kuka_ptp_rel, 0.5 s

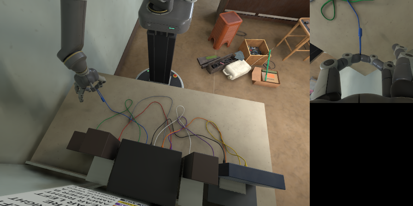R joints 28 44 0 103 -20 40 17, 526 -278 150, -6 -7 -100, 67 -74 1, 0, tips 0 -12 159, 30 95 176, 0 6 161, -30 95 176. Torso joints 897. Base. Camera 876 158 863, -42 -10 -90, -22 98 0

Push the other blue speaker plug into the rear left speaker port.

PTP_REL {A1 -1.86, A2 2.89, A3 -2.28, A4 -2.08, A5 3.15, A6 0.15, A7 7.93}
